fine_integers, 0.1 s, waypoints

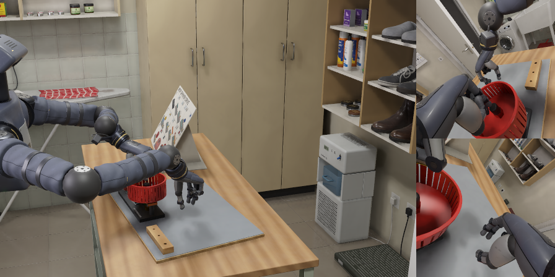R 618 -169 80, 0 0 -100, 71 71 0, 30, tips 15 24 124, 24 69 125, 6 70 125, -10 40 66, -21 39 60. L 495 -74 141, 21 -22 -95, -84 47 -29, 0, tips 21 -44 80, 18 -48 125, 6 -44 75, -10 -40 67, -22 -39 60. Base. Camera 399 -1708 828, 18 93 -32, 98 -19 -1
61752,-16869,7975,12006,29006,-23,3045,1549,2409,12433,2393,6939,12539,598,6967,12516,-1016,4040,6613,-2117,3941,5979,49485,-7359,14094,-15209,26262,-4537,0,2058,-4428,8011,1753,-4772,12454,615,-4356,7466,-984,-4011,6657,-2248,-3899,5962,0,0,0

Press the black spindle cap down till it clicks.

61800,-16862,7893,12000,28951,-8,3033,1582,2436,12439,2391,6945,12537,593,6918,12509,-1018,4039,6610,-2088,3944,5994,49485,-7359,13294,-15207,26287,-4461,0,2053,-4441,8009,1681,-4742,12494,598,-4333,7484,-1015,-3944,6716,-2243,-3918,5990,-25,0,-6
